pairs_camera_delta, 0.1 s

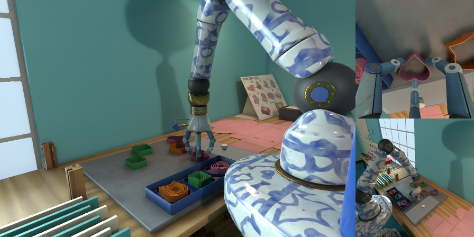R 77 129 839, 2 97 22, 13 -23 97, 50, tips 0 -33 146, 28 16 146, -29 17 146. Base. Camera 354, -3 -97 -23

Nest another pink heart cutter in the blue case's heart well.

position x=+0 y=+0 z=+0 grip=-16 thumb thumb_x=+0 thumb_y=+7 thumb_z=-2 index index_x=-9 index_y=-5 index_z=-3 middle middle_x=+9 middle_y=-5 middle_z=-3
